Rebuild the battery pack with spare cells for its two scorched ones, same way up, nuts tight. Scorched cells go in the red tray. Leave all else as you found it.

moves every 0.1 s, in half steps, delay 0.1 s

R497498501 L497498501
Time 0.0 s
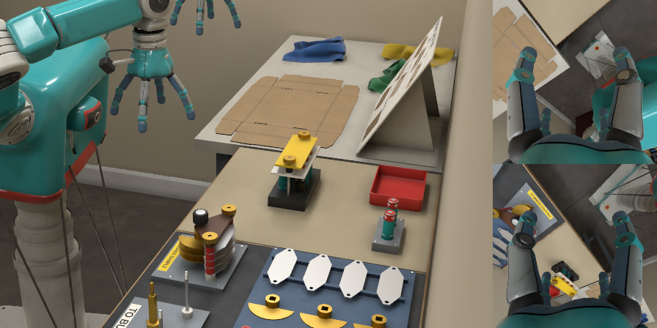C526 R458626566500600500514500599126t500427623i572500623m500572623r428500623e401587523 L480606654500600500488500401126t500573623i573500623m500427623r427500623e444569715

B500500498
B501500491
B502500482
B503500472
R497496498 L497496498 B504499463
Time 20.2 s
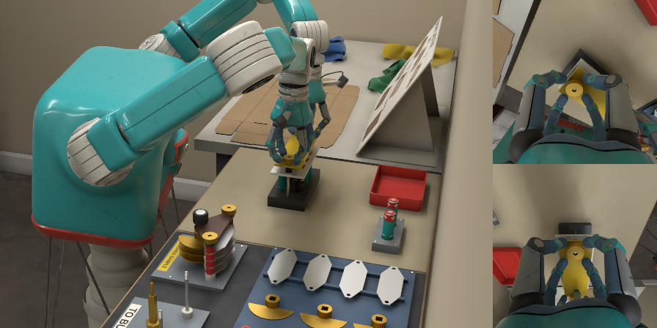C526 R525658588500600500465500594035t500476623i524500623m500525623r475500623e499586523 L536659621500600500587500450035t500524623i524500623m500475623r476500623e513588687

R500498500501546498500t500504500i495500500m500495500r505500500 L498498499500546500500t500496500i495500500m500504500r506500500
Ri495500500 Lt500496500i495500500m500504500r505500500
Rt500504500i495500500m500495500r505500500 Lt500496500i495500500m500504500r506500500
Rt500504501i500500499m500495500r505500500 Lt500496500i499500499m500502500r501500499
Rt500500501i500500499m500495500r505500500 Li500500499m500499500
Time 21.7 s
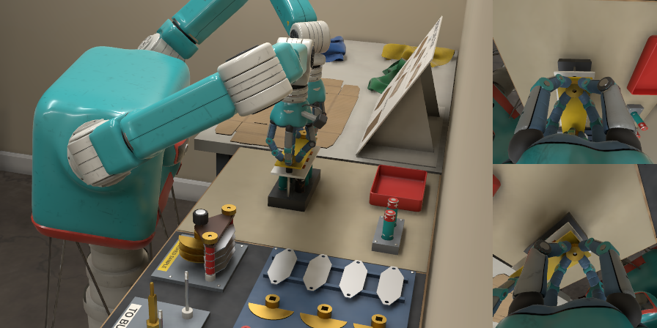C526 R525658588500600500400500507020t500483622i517500623m500516623r484500622e505595519 L536659621500600500581500558019t500515622i516500623m500482622r484500623e507579682

R497496501500380500500r512500494 L498496499500380500500
R497496501500380500500 L498496499501380498500
R500496500500406500500t500504498i492500497m500493497r506500497 L500498500500408500500t500494497i490500496m500509496r511500495
R500496500500456500500t500499500i499500500m500499500r501500500 L500498500500456500500t500499500i499500500m500500501r501500500
Rt500499500i501500500m500502500r499500500 Lt500501500i501500500m500498500r499500500
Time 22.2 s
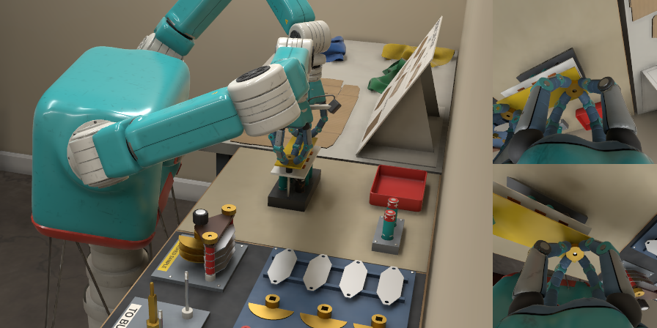C526 R525658588500600500444500417020t500483622i517500623m500517623r484500623e508602518 L536659621500600500490500600019t500516622i516500623m500483622r484500623e500572675

Rt500497500i503500500m500503500r497500500 Lt500503500i502500500m500497500r497500500
R500498500500528500500t500496500i504500500m500503500r496500500 L498498499500528500500t500504499i503500499m500497499r496500499
R500496500500574500500t500494500i507500499m500506499r494500499 L498496499500576500500t500507500i506500500m500494500r492500500
R498494499500606500500m500505500r494500500 L497494501500608500500i506500500m500496500r494500500e523520527
R497494501501618498500i504500500m500504500 L497494501500618500500
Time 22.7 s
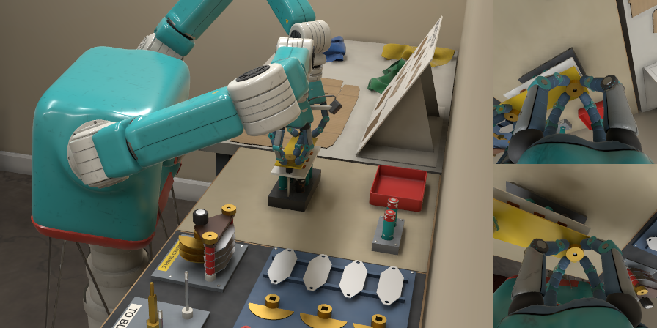C526 R525658588500600500428500430029t500478622i521500623m500521623r480500623e508601518 L536659621500600500511500599029t500521622i520500623m500479622r479500623e502574676

R497496501499620497500e482464508 L497494501500620500500m500498500
R497496501500620500500 L499498502500620500500t500501500
R500496500500620500500m500501500 L499498502500618500500
R498496499500620500500t500499501 L497496498500618500500e521526519
R497498501500618500500 L498496499500618500500
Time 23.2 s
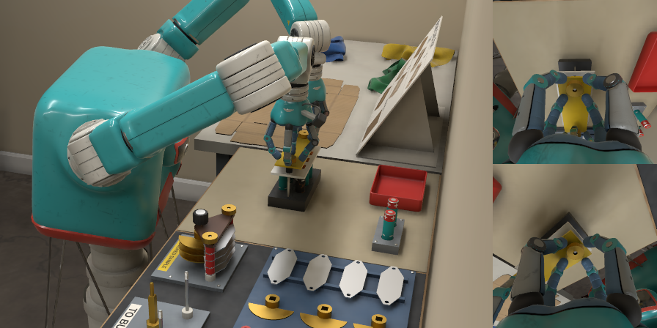C526 R525657588500600500405500532035t500476622i526500623m500524623r475500623e503593520 L536658621500600500593500535036t500525623i525500623m500475623r475500623e509582684

R497498501498618499500 L497498501500620500500
R498500499498620499500t500505500i495500500m500495500r504500500 L497500501500620500500t500496500i495500500m500504500r505500500
R498500499500620500500e476464521 L497500501500620500500e516528512
R498500499500592500500t500506500i494500500m500495500r504500500 L497500501500592500500t500496500i495500500r505500500
R500498500500546500500t500505500i494500500m500495500r504500500 L498498499500546500500t500496500i495500500m500504500r506500500
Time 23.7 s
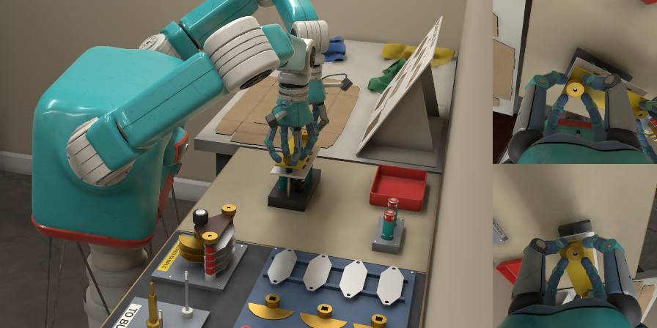C526 R525658588500600500486500599031t500478623i523500623m500522623r477500623e498584524 L536659621500600500573500432032t500522623i522500623m500477623r478500623e514590688

Rt500505500i494500500m500495500r504500500 Lt500496500i495500500m500504500r505500500
Rt500506500i494500500m500495500r504500501 L498498499t500496501i495500500r506500500
Rt500500499i499500499m500500499r504500500 Lt500499500i499500499m500504500r501500499
R497498501500474500500m500500499r505500500 L499498502500472500500t500501500m500504500r500500499
R497498501500426500500t500507497i490500496m500491496r507500497 L499500502500426500500t500497499i496500499m500501500r504500499
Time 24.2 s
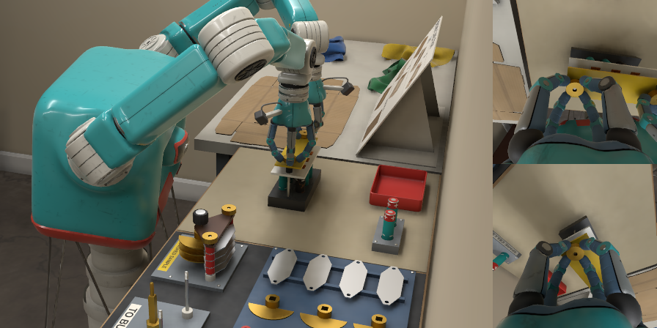C526 R525658588500600500506500600023t500482624i519500625m500519624r482500624e497582525 L536659621500600500558500419024t500519624i519500624m500481623r482500624e515591688

R497498501500392500500t500513495i483500492m500484493r513500493 L499498502500392500500t500491497i489500496m500507497r513500495e483472490
R497498501500382500500i483500492m500484493r514500492 L497496501500382500500t500487495i484500493m500513493r519500492
R499496502500380500500 L497496501500380500500t500489495m500513493
R499496502500380500500i485500493 L497496501500380500500i485500492m500513493r517500491e478468483
R497496501502378501500 L497496501500378500500i484500492r518500491
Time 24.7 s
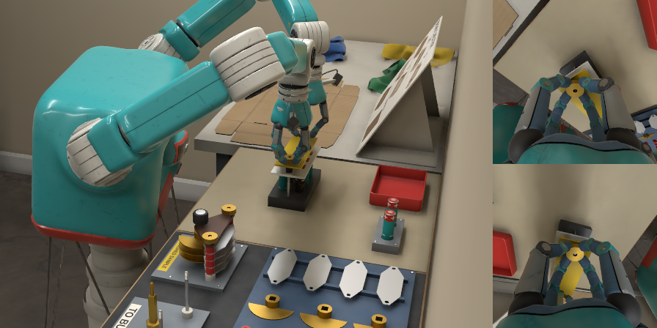C526 R525658588500600500426500567019t500484623i517500623m500517623r484500623e502590521 L536659621500600500600500496020t500517623i516500623m500483622r483500624e511585686

R497496501502378501500 L497496501501380498500t500489495
R496496502500380500500 L497496501500380500500t500489494m500513493
R496496502500380500500t500512494i484500492m500484492 L496496502500380500500i483500491m500514493r519500490
R496498502500380500500r514500493e512526495 L496496502500380500500t500488493i482500490m500515492r520500489e468468468
R497496501502380501500 L497496501500380500500t500488494
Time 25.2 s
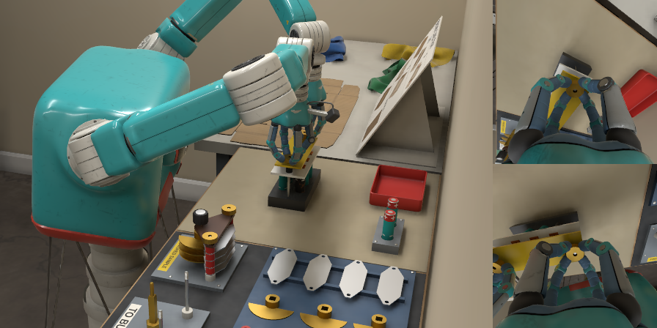C526 R525658588500600500407500463019t500484623i516500623m500517623r484500623e507598519 L536659621500600500548500588019t500516623i516500623m500484622r483500624e505577680

R497496501502406501500t500506498i492500497m500492497r507500497 L497496501500406500500t500494497i491500495m500508496r511500495
R498498499500456500500t500500501i500500501m500499500r501500500 L499496502500456500500t500500501i500500501m500500501r500500501
Rt500498500i502500500m500501500r499500500 Lt500502500i501500500m500498500r498500500
Rt500497500i503500500m500503500r497500500 Lt500503500i502500500m500497500r497500500
R498498499500526500500t500497499i503500499m500504499r496500499 L500498500500526500500t500504499i503500499m500497499r497500499
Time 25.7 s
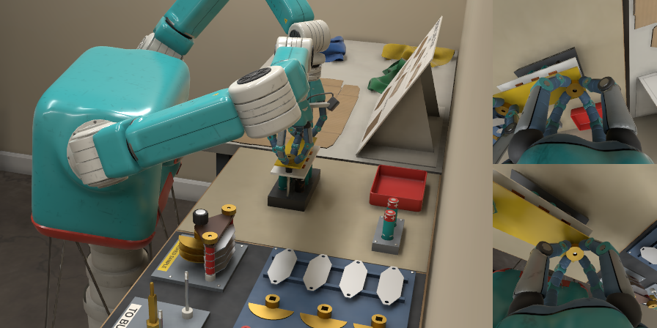C526 R525657588500600500448500415022t500483624i518500624m500518623r482500624e508602518 L535659621500600500486500599022t500518624i517500624m500482623r482500624e500572675

R498496499500574500500t500492499i507500499m500507499r492500499 L498496499500574500500t500506500i507500500m500493500r493500500
R499494502500608500500t500494500m500505500r494500500e487470506 L498494499500608500500t500505500i507500500m500495500r494500499
R499492502500618500500t500496500 L497494501500618500500i505500500
R498494499500620500500m500502501 L497496501500620500500t500502500
R498496499500620500500 L498498499500620500500r499500500
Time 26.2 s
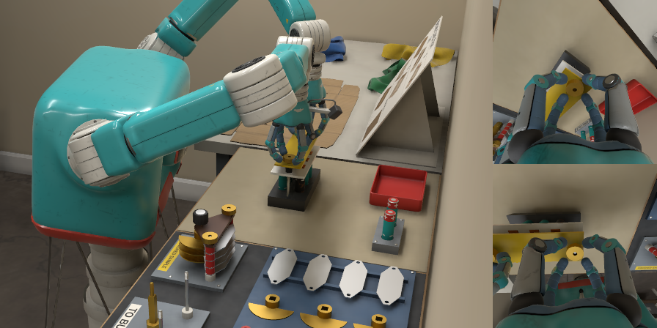C526 R525657588500600500406500467035t500475623i524500623m500524623r475500623e506597519 L535658621500600500551500586035t500524623i524500623m500476623r476500623e505577680

R497498501498618499500 L498496499500618500500
R499498502498618499500e480464514 L499496502500618500500e520526518
R497498501500620500500 L497498501498620499500m500499501
R498496499501620498500 L498498499498620499500
R498498499498620499500t500506500i496500500m500494500r505500500 L498500499500620500500t500495500i495500500m500504500r505500500
